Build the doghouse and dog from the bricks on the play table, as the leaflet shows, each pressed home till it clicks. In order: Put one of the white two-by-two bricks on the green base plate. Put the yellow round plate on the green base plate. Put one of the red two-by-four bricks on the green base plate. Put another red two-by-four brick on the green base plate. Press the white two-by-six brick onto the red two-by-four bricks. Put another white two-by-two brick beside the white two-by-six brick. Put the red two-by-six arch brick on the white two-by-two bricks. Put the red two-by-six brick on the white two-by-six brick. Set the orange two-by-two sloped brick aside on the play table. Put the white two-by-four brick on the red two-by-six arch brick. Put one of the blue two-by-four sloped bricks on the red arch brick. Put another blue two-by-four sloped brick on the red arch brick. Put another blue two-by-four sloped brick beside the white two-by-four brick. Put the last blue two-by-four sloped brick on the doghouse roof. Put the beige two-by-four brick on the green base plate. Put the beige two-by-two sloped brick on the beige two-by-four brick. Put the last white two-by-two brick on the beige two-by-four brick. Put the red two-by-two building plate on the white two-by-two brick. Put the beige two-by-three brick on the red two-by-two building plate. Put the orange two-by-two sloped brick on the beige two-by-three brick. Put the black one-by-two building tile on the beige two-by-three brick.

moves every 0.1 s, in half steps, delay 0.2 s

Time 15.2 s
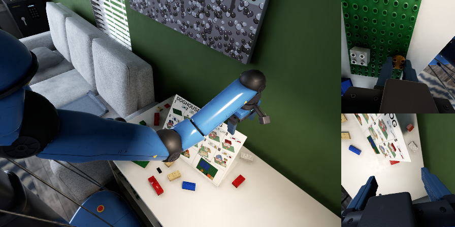C546 R574647383512599512576484563094e499621343 L438739409500600500451500413025e364655391

R575462474499482495500
R555486481498486496500
R535506488499490497500
R516510496
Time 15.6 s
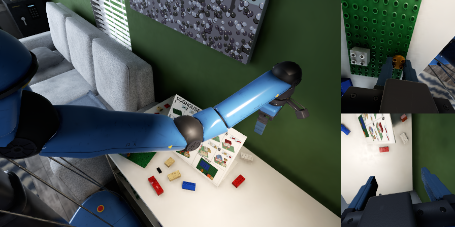C546 R588641378512599511567483572094e510607341 L438739409500600500451500413025e364655391

hold
R499500502498500499500
hold
hold
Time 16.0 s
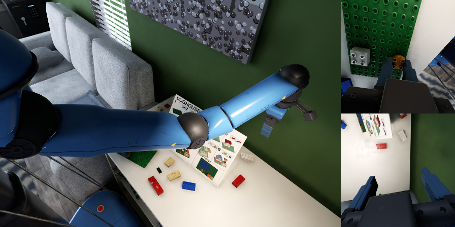C546 R590642377513599511565483574094e511605341 L438739409500600500451500413025e364655391

L497502501
L497504501500502500500
L497502501
hold
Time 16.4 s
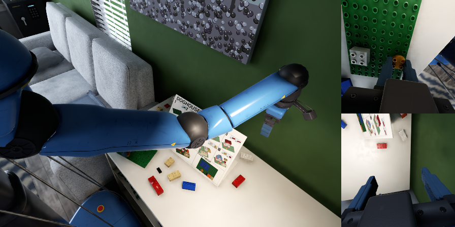C546 R590642377513599511565483574094e511605341 L437739409500600500450500413025e364655391

L498502499
L498506499
L498512499
L498514499
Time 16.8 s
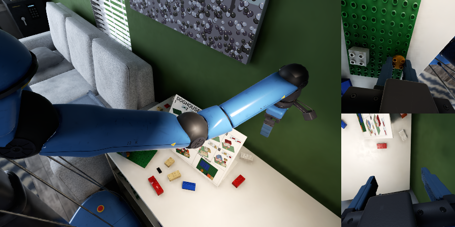C546 R590642377513599511565483574094e511605341 L437740409500600500450500414025e364655391

L498516499
L497516501
L496516500
hold
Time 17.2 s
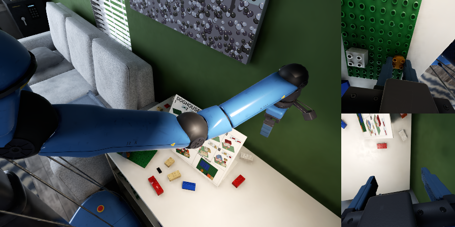C546 R590642377513599511565483574094e511605341 L437741409500600500450500413025e365655391

hold
L498508499
L500504500499500502510
R502498501 L500502500
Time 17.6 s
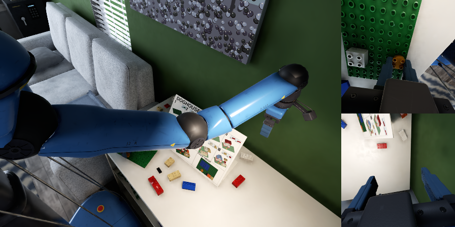C546 R590642377513599511565483574094e511605341 L437741409500600500450500413025e364655391

hold
hold
L500496500
L499478502
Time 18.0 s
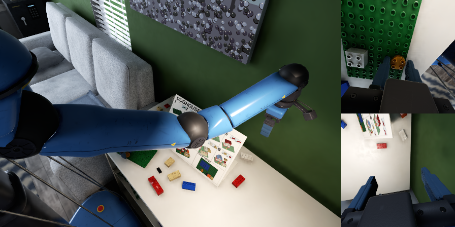C546 R590642377513599511565483574094e511605341 L437741409500600500450500413035e365655391

L503458506500494500500
L517448526500476500500
L533450551500456500540
L545462570500442500540
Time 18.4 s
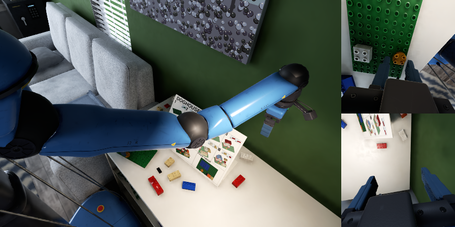C546 R590642377513599511565483574094e511605341 L439734412500600500457500410035e365655391

L553478581500432500540
L557490586502428501540
L555496585502428501540
L554498584500430500530
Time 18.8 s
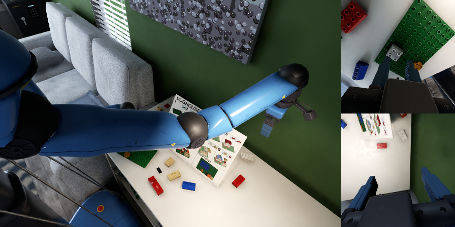C546 R590642377513599511565483574094e511605341 L450728429500600500506500400049e379654397

L551502580500434500500
L544508569500442500500
L535514555503454499500
L525520537503468499500
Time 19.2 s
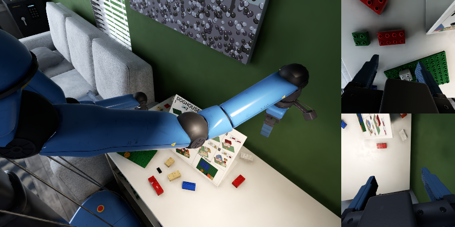C546 R590642377513599511565483574094e511605341 L461729446500600499554499416079e395648408

L515524522501480498500
L506516510
hold
L498498499500500500500
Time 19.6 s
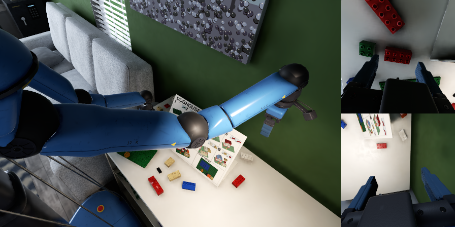C546 R590642377513599511565483574094e511605341 L465734452500600500567500426079e402644414

hold
L500502500
L498520499
L498536499
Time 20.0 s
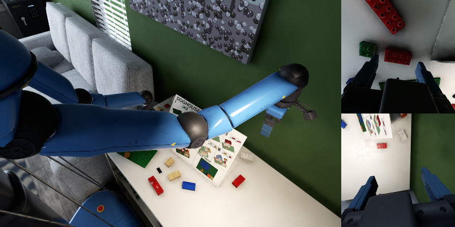C546 R590642377513599511565483574094e511605341 L465734452500600500568500426079e403644414

L498538499502500501500
L500534500502500501460
L500520500500500500460
L500508500500500500460
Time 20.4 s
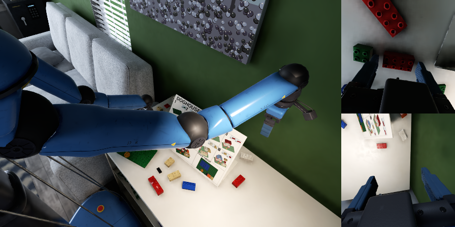C546 R590642377513599511565483574094e511605341 L465742452499600500568501426079e408641417

hold
L498500499500500500460
L498500499500500500490
L500500500500500500490
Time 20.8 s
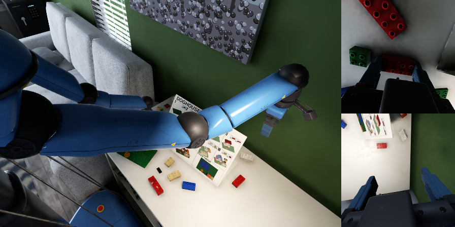C546 R590642377513599511565483574094e511605341 L465743452499600500568500426063e409640417

L500500500500500500490
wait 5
L498478496500504500500
L490458490500514500500
L468458472500538500500
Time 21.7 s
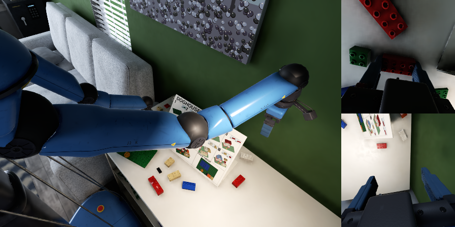C546 R590642377513599511565483574094e511605341 L465743452499600500567500426062e407641416

L448466454500560500500
L438476446500572500500
L438482444500576500500
L438486444500578500500
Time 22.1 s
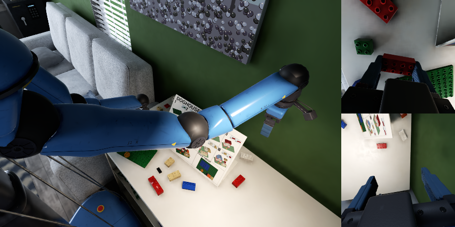C546 R590642377513599511565483574094e511605341 L455733443500600501532501405062e389651405

L438486446499578502500
L444482449499576502500
L452482454499570502500
L467508469500550500500
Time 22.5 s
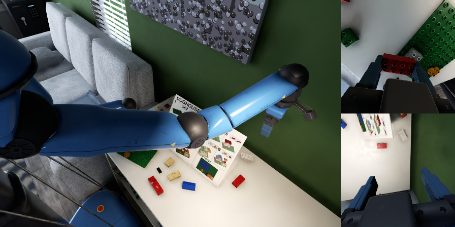C546 R590642377513599511565483574094e511605341 L444730433500600501481501402062e373654395

L483538486500528500500
L494550494
L501544498500504500500
L500524500
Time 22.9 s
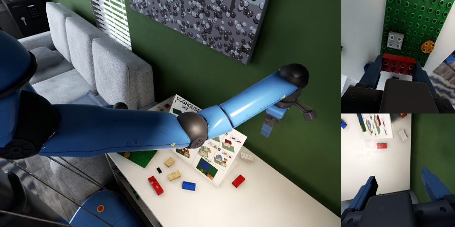C546 R590642377513599511565483574094e511605341 L437734427500600500451500413062e369655393

hold
hold
hold
hold
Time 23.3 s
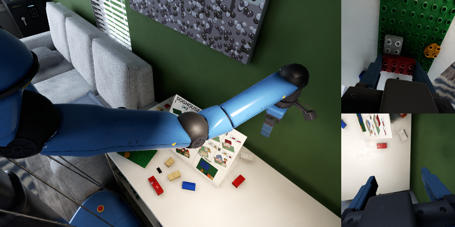C546 R590642377513599511565483574094e511605341 L437739427500600500450500414062e370655393

L500500500
L503502499
L506504497
L506504497500498500500
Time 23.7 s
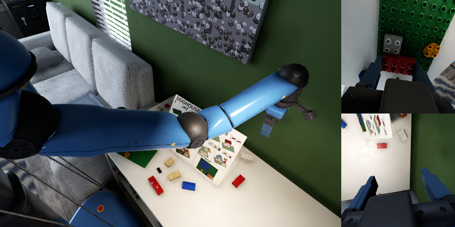C546 R590642377513599511565483574094e511605341 L437739427500600500450500414062e370655393

L505502499
L503502499
L500504500
L500508500
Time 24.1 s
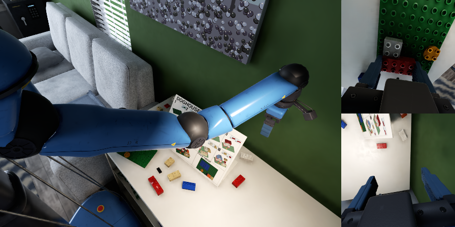C546 R590642377513599511565483574094e511605341 L439740427500600500451500413062e371655394

L500510500
L498512499
L498516499
hold
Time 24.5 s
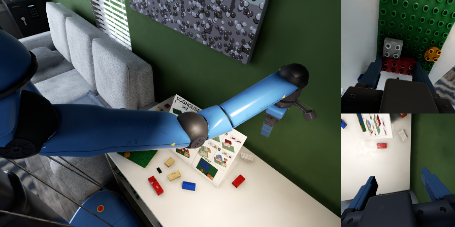C546 R590642377513599511565483574094e511605341 L439741427500600501451500413062e371654394

L497516498
hold
hold
hold
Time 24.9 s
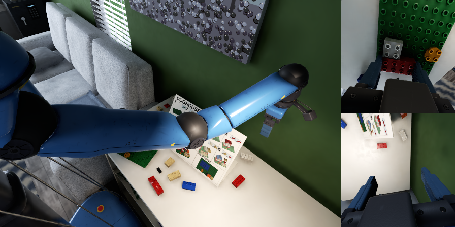C546 R590642377513599511565483574094e511605341 L439741427500600501451501413062e371654394

L495524497
L493532496
L493528496
hold
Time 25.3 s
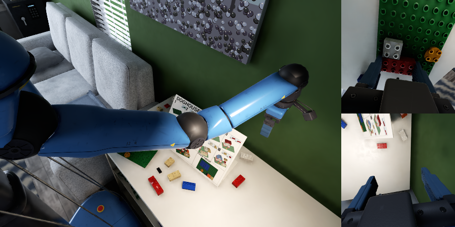C546 R590642377513599511565483574094e511605341 L439742427500600501451501413063e372654394

hold
hold
L497516498
L498506499497500501511
